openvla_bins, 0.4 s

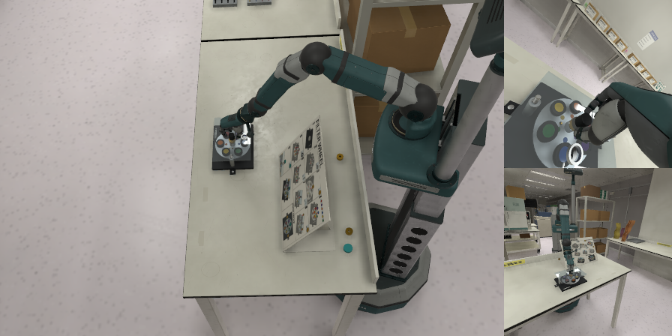R -83 -130 1935, 5 49 87, -96 -21 17, 19, tips 15 23 124, 15 71 126, 6 44 74. Base. Camera 2565, -6 -52 -85

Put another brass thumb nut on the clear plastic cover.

144 106 97 123 134 137 64 128 125 128 128 130 128 128 128 128 128 128 128
